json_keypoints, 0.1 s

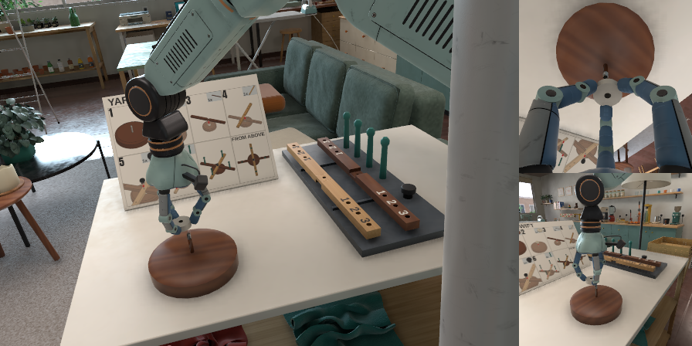R 433 411 109, 1 1 -100, -3 100 1, 32, tips 0 -21 146, 22 13 146, -22 14 146. Base. Camera -224 371 531, 87 -16 -47, -23 -97 -9
{"arm": {"points": [432.3, 410.3, 228.7, 433.6, 385.5, 108.5, 432.3, 437.1, 108.9], "thumb": [0.0, -20.6, 146.1], "index": [21.7, 13.2, 146.0], "middle": [-21.6, 13.5, 146.1]}, "base": [0.0, 0.0, 0.000]}

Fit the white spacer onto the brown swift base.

{"arm": {"points": [428.5, 406.8, 226.7, 429.7, 389.3, 106.5, 428.7, 426.5, 106.8], "thumb": [0.0, -9.0, 140.9], "index": [5.8, 4.8, 139.0], "middle": [-4.9, 5.0, 138.2]}}
